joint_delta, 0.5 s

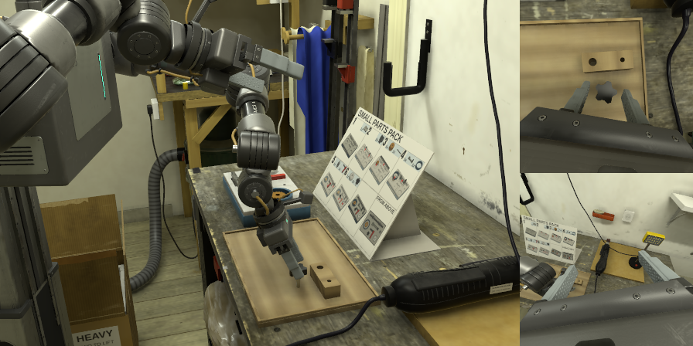R joints 114 60 -74 142 -71 -20 -52, 515 -237 534, 82 37 -43, 53 -78 34, 110. L joints 79 -6 -112 80 -66 -32 -5, 544 -21 70, 41 0 -91, 0 -100 0, 58. Torso joints 930. Camera 549 -1079 722, -7 92 -38, 100 6 -4

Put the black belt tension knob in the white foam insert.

L489499492488515494487500
